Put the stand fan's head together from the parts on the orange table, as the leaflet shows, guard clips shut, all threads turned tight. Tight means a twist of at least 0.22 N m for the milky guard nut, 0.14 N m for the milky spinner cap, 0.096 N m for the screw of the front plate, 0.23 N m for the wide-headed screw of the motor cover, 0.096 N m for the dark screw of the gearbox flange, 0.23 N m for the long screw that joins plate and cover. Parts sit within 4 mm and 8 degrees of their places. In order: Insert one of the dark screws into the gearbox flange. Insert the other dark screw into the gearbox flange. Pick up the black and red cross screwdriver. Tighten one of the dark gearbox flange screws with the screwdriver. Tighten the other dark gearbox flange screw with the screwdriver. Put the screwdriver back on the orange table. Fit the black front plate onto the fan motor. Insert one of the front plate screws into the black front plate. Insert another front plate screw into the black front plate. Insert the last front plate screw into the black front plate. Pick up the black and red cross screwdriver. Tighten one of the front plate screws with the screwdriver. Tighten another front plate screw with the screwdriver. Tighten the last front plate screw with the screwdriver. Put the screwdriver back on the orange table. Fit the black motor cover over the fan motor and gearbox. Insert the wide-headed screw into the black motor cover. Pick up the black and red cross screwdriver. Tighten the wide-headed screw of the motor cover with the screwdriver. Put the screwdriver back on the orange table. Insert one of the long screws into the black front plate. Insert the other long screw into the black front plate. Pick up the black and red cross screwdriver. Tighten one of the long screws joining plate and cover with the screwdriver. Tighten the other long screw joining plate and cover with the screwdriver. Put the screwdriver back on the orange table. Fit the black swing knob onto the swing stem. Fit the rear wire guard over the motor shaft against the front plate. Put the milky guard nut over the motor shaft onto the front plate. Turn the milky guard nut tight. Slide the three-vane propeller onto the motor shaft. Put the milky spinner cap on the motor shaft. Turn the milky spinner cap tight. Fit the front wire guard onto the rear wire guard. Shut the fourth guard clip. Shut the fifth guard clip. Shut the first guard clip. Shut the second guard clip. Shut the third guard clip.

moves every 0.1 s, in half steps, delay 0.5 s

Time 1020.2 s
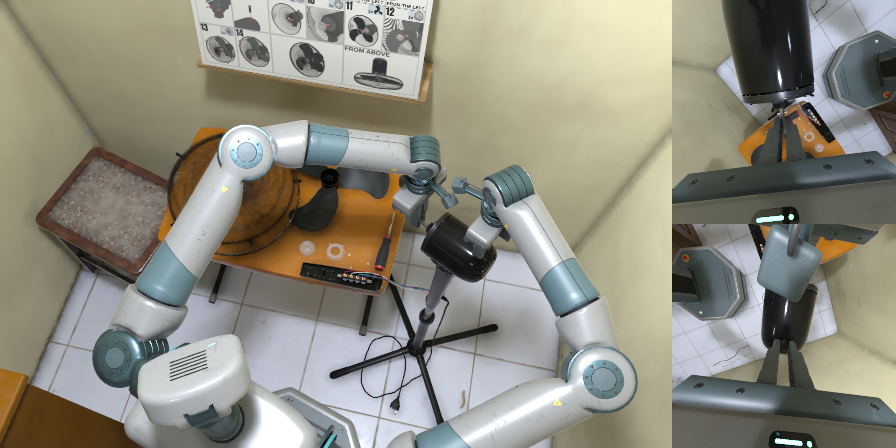C564 R566803380501600501566499575015e594750300 L535824407505600497433501425007e448743404

hold
hold
R498516499
R498520499
R498526499
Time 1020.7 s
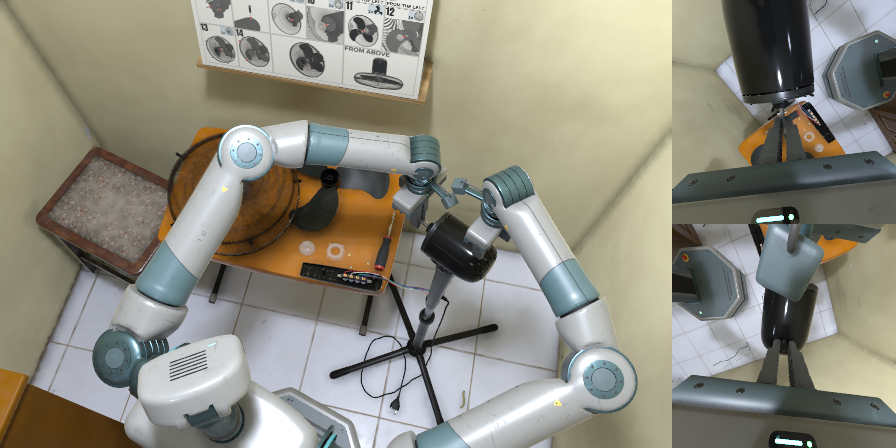C564 R566804380501600501566499575015e594751300 L535824407505600497433501425007e448743403

R498528499
hold
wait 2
R498516499
R497506498
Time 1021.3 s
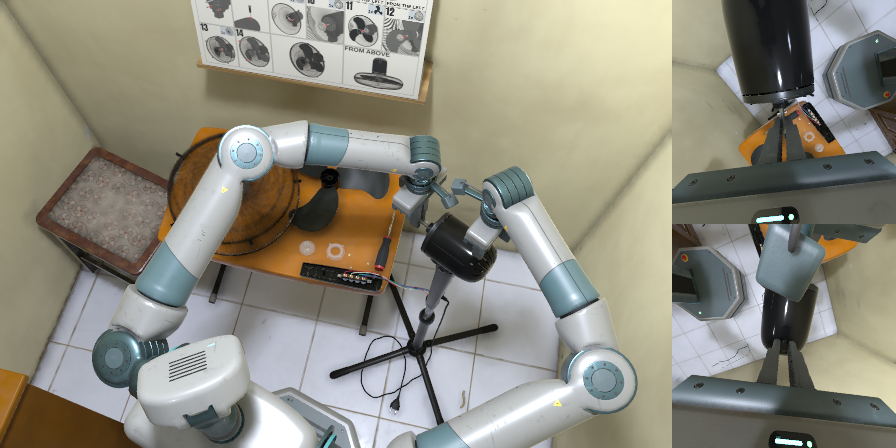C564 R566804380501600501566498575015e594751300 L536824407505600497433501425007e448743403

R497498498
R497490498 L496500500
R497484498
R496480500
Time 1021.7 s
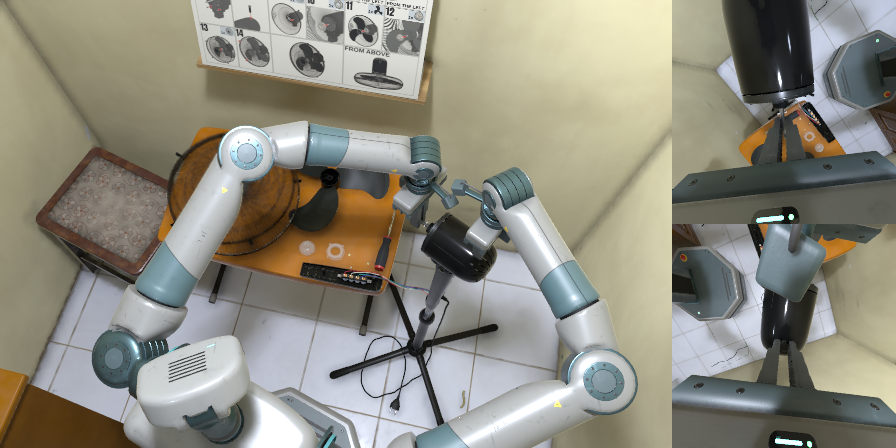C564 R566804380501600502566498575015e594751300 L536824407505600498433502425007e448743403

R496480500
hold
hold
R497492498
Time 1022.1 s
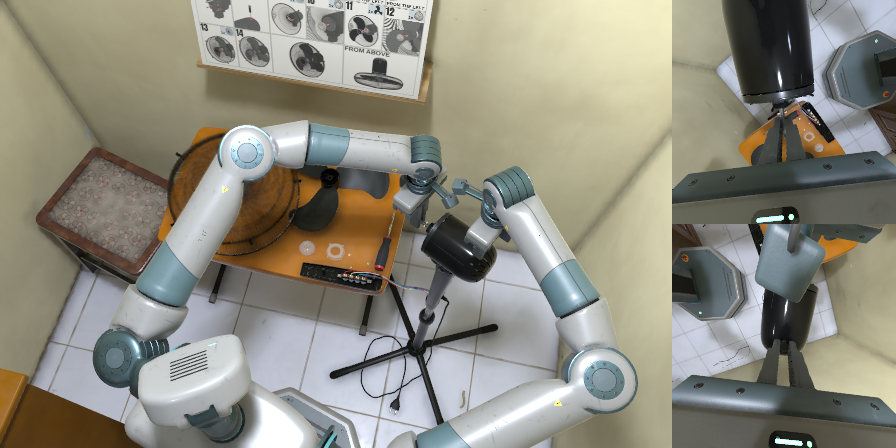C564 R566804380501600501566499575015e594751300 L536824407505600497433501426007e448743403

hold
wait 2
R497494498
R497498498500502500515 L496500500501500498517
hold
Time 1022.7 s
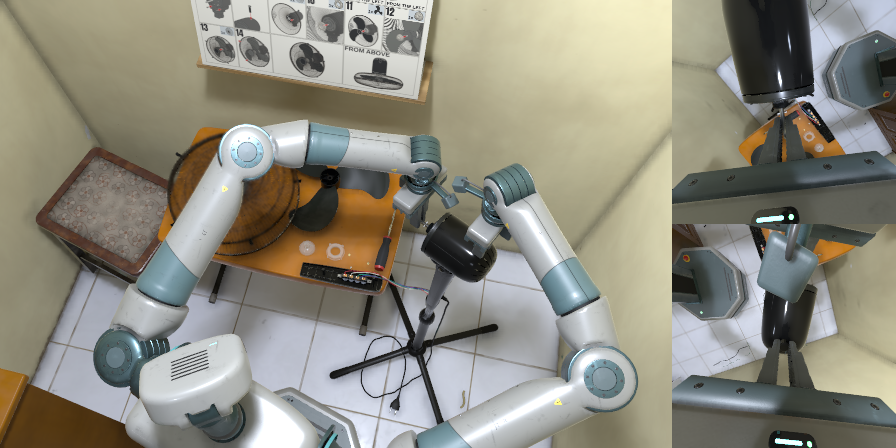C564 R566803380501600501566499575015e593750300 L536824407505600497433501426007e448742403

hold
hold
hold
hold
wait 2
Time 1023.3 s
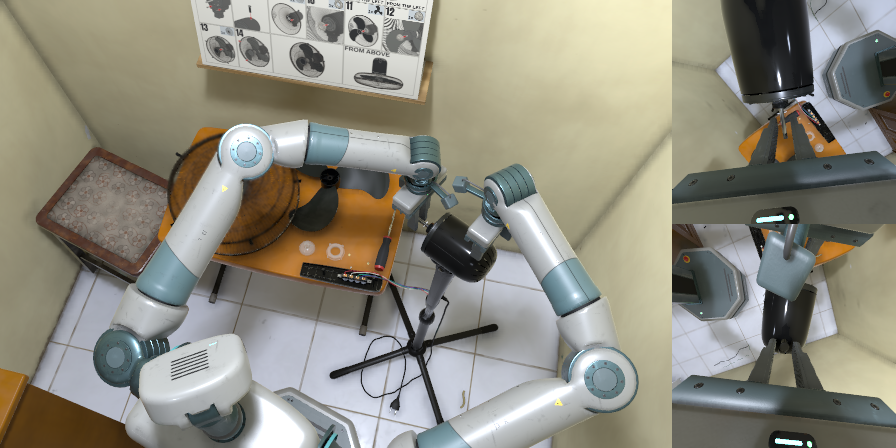C564 R566802380500600501566499575030e594750300 L535824407505600497433502426024e447742404

R496468500e491480506 L496462500
R497436501 L494426501
R497410501 L492396502
R497400498 L487386501
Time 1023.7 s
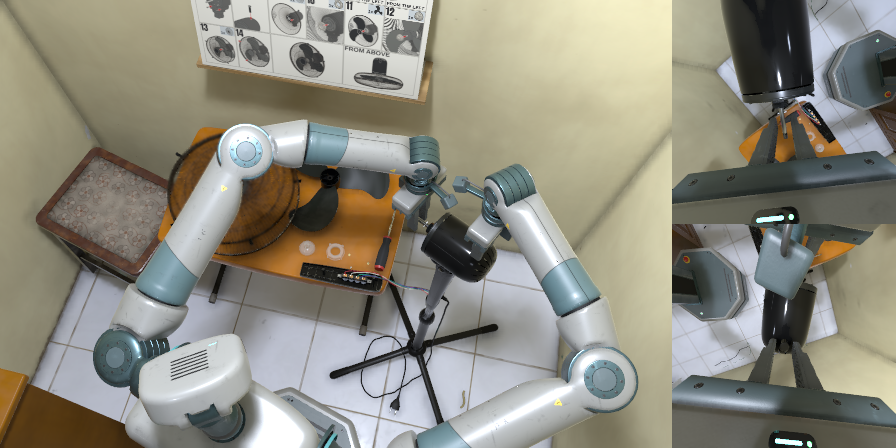C564 R566803380501600501567499575030e594750300 L535824407505600497433502426024e447742404

R497398498e471438505 L489382503
R497404498e469434504 L492388502
R497428498e475448503 L493418500
L494452499
hold
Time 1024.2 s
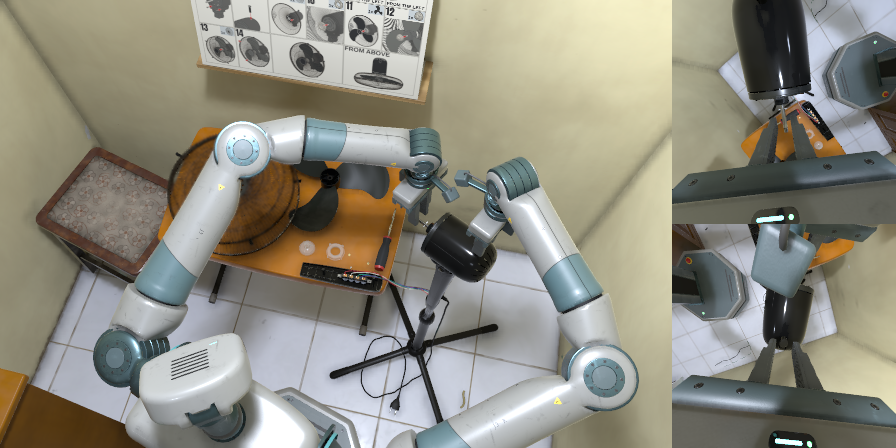C564 R566794380500600501567499575030e591744301 L535814408506600498433502426024e446736402

hold
hold
hold
hold
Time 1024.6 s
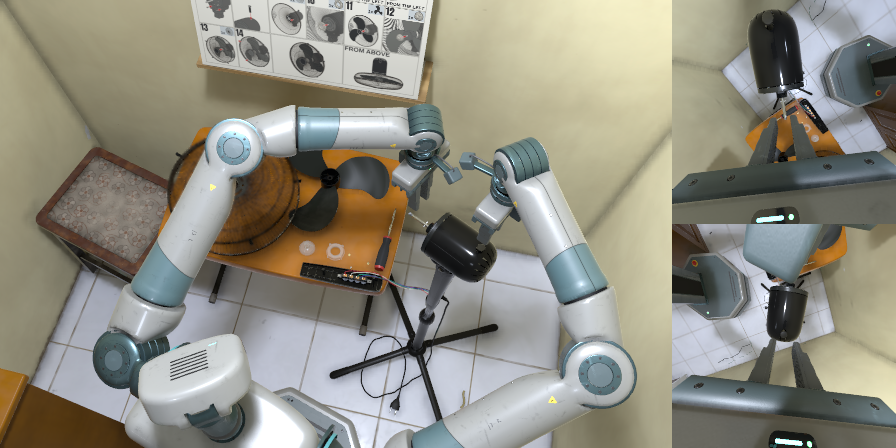C564 R566780380500600501567499575030e588736300 L534798408506600497433502426024e445730399

hold
hold
R496498500
hold
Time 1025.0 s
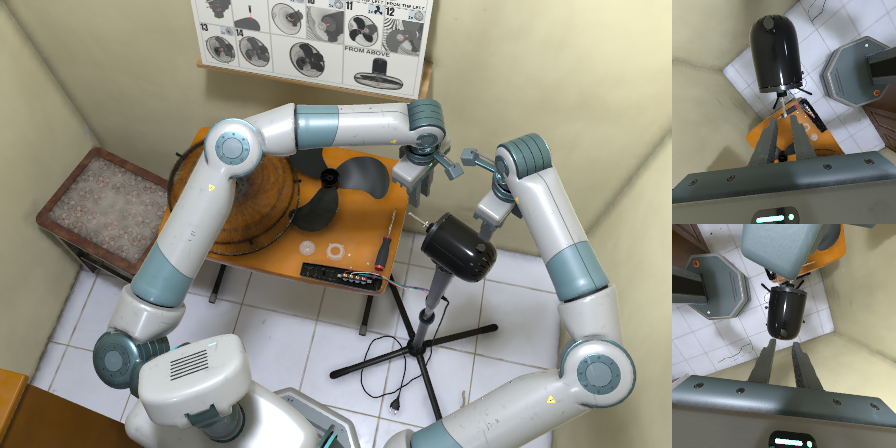C564 R566779380500600501567499575030e587735300 L534797408505600497433502426024e445730399

hold
B501500504
B505501515
B511503531
B516504546
B520505558
B522506566
B524507570
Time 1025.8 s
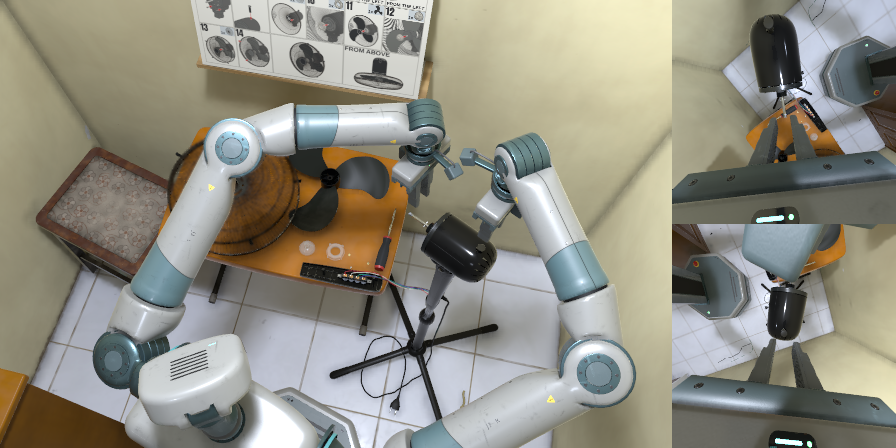C564 R565779381500600501566499575030e587735304 L533797409505600498434502425024e443730399

B523507569
B521506564
B518505556
B514504544
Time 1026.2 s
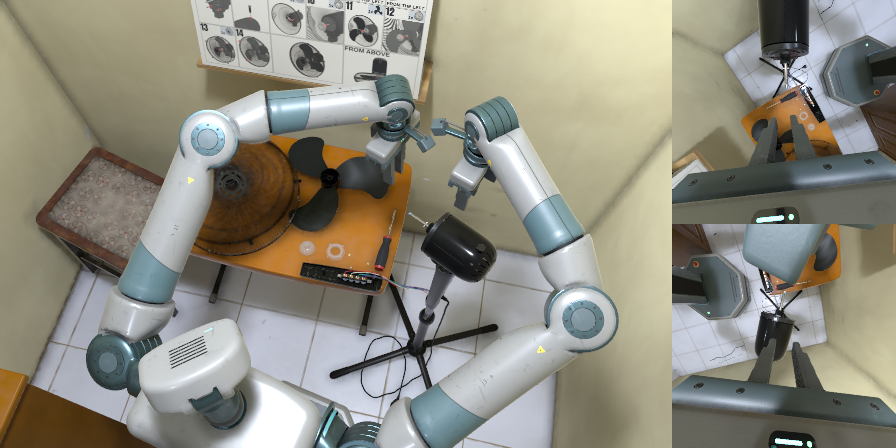C564 R550779406500600501554499584030e582735336 L514797430506600498446502416024e425730407

B509502528
B504501512
hold
hold
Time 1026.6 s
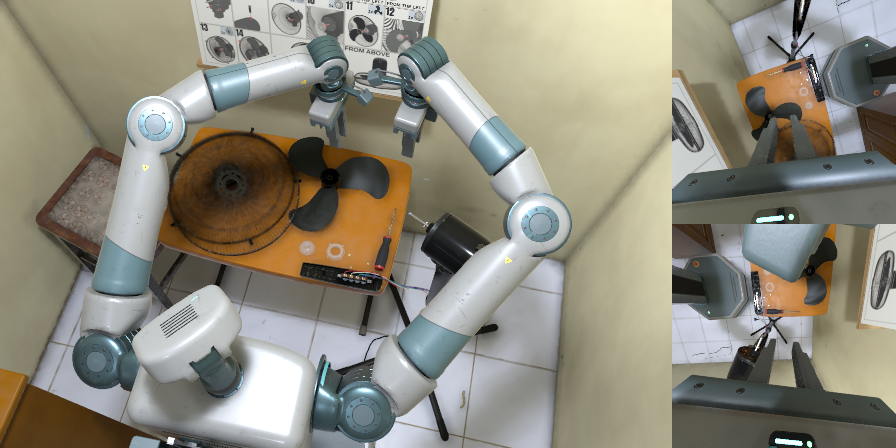C564 R523779436500600501537499593030e570735372 L483797451506600499463502407024e401730411

hold
hold
hold
hold
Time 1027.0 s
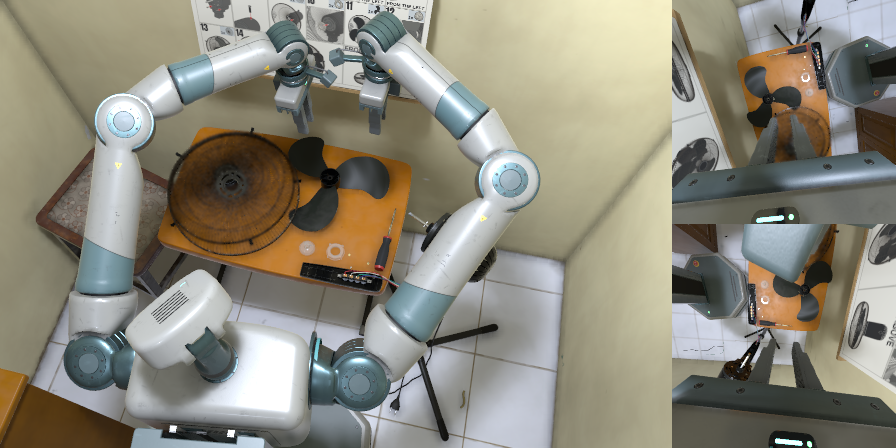C564 R512779444501600501530499595030e565735381 L472797457506600500470502405024e395730412

hold
hold
L469466474500516493505
R490504501500500500495 L439434450498534485509
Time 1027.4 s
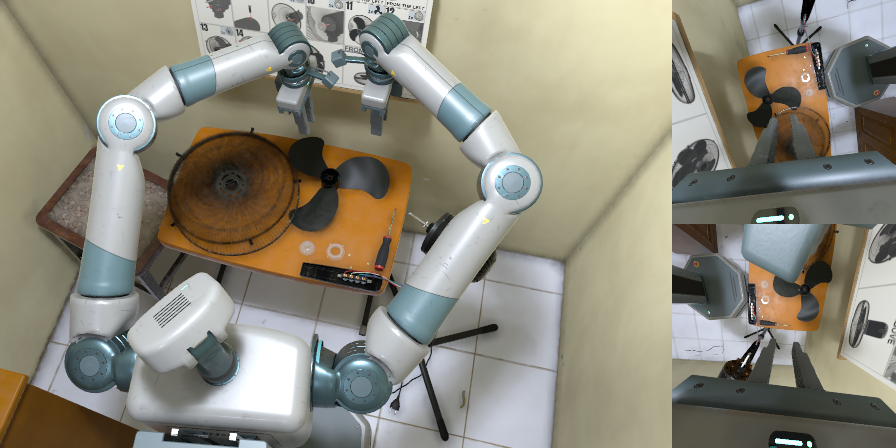C564 R513779444500600501530499595030e565735381 L472797457506600500470502405024e395730412

R457528509501496498500 L413404432499546478500
R417556516499490497495 L402394420503552476505
R390580526499486497500 L400392419508554476500
R378592530499486497495 L399394420512554477505
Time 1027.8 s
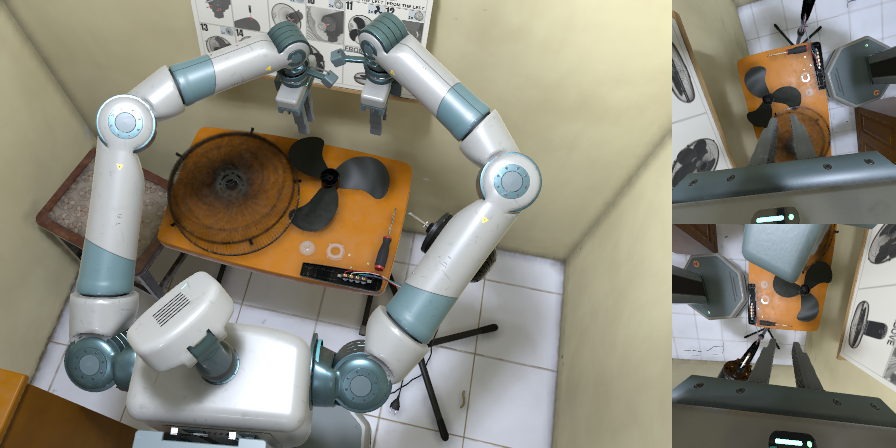C564 R513779444500600501530499595030e565735381 L472797457506600500470502405025e394730412

R376598529501486498500 L397396424517554477500
R373598527503486499495e419536565 L395396423521552478504
R372598524503486502500 L392398423527550479500
R370598523503486502497 L389400424532546480503
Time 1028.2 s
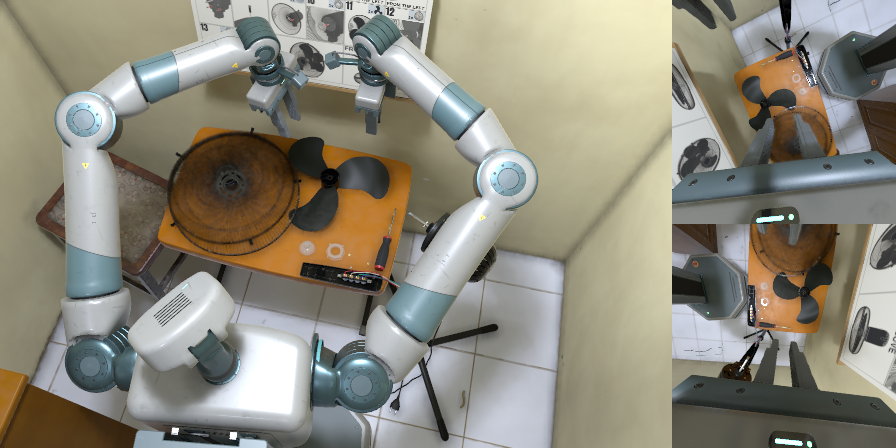C564 R506784446501600501527499596021e560737386 L460783447516599498449507414038e370723408

R370598523505488503500 L387404427538542481500
R371600521505490503494 L386406429541538483500
R371600521507490504500 L384408432545534485500
R372600519507490504500 L384410432548530487500
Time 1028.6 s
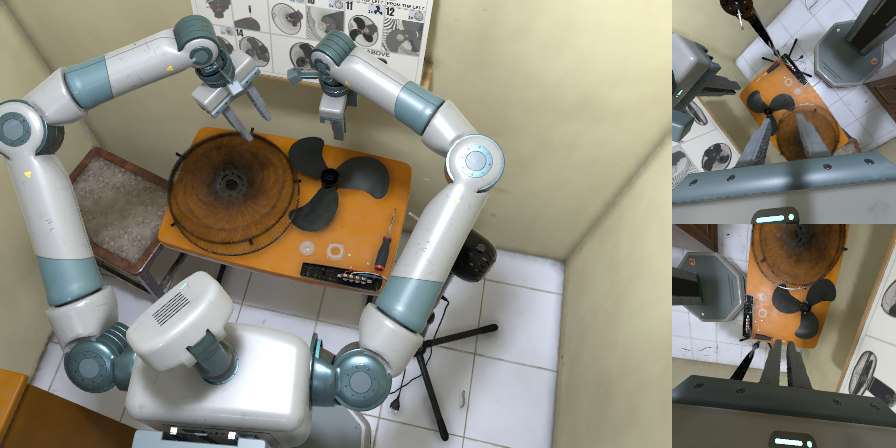C564 R487800451502600501520499598011e548743397 L444767436528596501428522434047e346721400

R373600518507492504500 L381412433550526489500
R375600516507492504500e395558536 L380412435552520488500e381542395
R373602515507492504500 L379414436554516489500
R374600513508494505500 L384418440554512489500
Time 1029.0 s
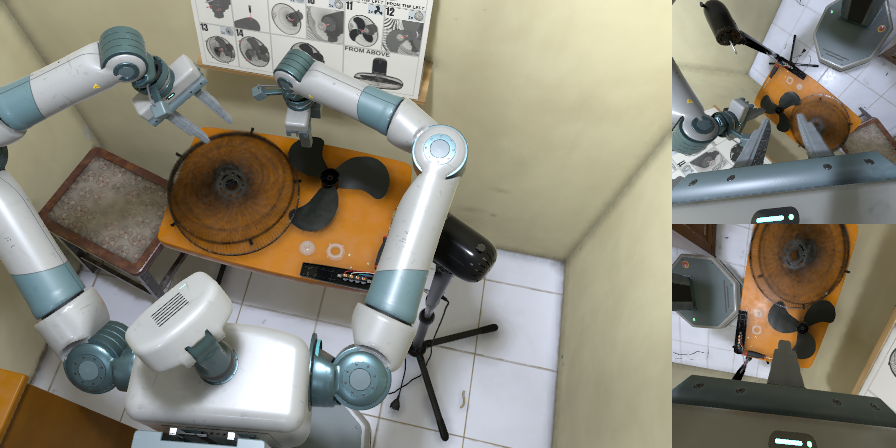C564 R466815455501600503513497599000e534751406 L426752425540591513419541458050e323723388

R375602512508494505500 L415440454540506492500
R375600512510496506500
R379602512510496506500
R391604512510498506500
